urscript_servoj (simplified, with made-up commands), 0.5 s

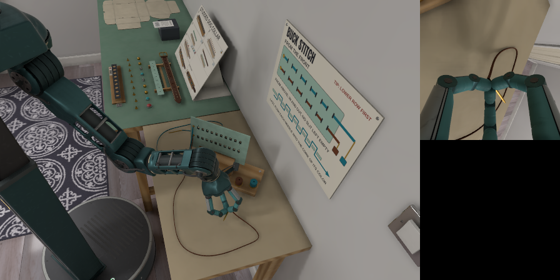R joints 75 39 79 21 -108 61, 233 -561 44, -8 -55 -83, -68 -58 45, 1, tips 0 -7 136, 10 6 136, -7 4 136. Torso joints 581. Base. Camera -194 -753 889, 56 37 -74, 59 -81 4
servoj([1.3157, 0.6856, 1.3821, 0.3745, -1.8910, 1.0590])
rq_move(254)
set_thumb([0.000, -0.007, 0.136])
set_index([0.010, 0.006, 0.136])
set_middle([-0.007, 0.004, 0.136])
set_torso([0.581])
set_base([0.000, 0.000, 0.0000])

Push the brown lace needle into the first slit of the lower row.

servoj([1.2586, 0.5021, 1.6825, 0.1599, -1.9400, 0.4687])
rq_move(255)
set_thumb([0.000, 0.004, 0.127])
set_index([-0.008, -0.004, 0.121])
set_middle([0.008, -0.005, 0.122])
set_base([0.000, 0.000, -0.0002])
